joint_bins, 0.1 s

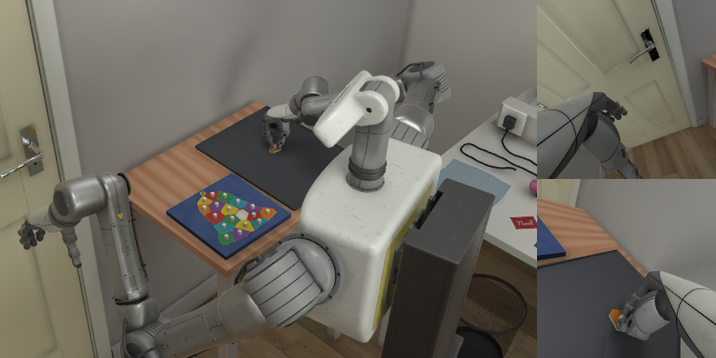R joints 15 83 -43 96 63 -28 24, 570 -595 27, 0 0 -100, 100 8 0, 1, tips 16 38 135, 17 62 136, 7 47 78, -11 43 69. L joints 37 12 -6 117 9 -115 20, 635 225 224, 0 0 -100, -100 0 0, 104, tips 9 10 133, 25 -112 135, 6 -113 135, -11 -113 131. Torso joints 740. Base. Camera -297 971 1341, 38 -68 -63, -86 -51 3

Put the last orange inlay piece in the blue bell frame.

127 132 130 134 126 126 133 0 128 128 128 128 128 128 128 128 128 128 128 128 128 128 128 128 128 128 128 255 128 128 128 128 128 128 128 128 128 128 128 128 128 128 128 128
